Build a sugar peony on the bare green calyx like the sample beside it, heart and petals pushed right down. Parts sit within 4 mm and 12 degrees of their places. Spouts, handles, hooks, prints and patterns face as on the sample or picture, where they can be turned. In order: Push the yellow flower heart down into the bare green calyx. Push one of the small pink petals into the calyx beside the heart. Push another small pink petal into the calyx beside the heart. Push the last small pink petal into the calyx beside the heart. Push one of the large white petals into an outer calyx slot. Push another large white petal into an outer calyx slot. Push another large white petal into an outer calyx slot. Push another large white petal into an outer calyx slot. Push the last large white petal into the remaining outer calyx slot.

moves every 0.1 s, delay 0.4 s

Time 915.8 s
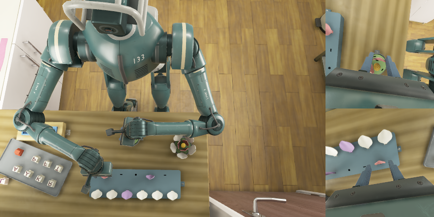C575 R439752244499596472400500503050e376712297 L457752289458591506514499599036e551725294

hold
hold
hold
L501501499
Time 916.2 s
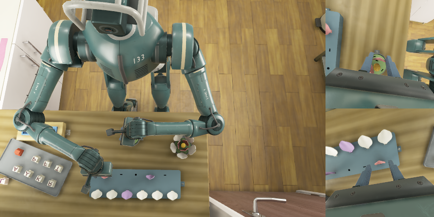C575 R439752244499596472400500503050e376712297 L457752289458591506513499599036e551726294

L503503499
L504504499500501500500
L504505499
L503505499
L502504499
L501503499
L500504500
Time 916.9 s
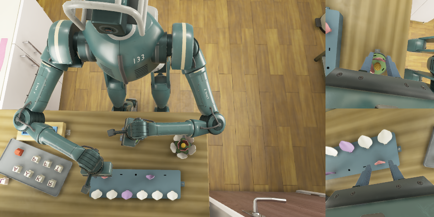C575 R439752244499596472400500503050e376712297 L459754289458591506514500599036e553726295

L500505500
L500505500
L500506500
L500507500
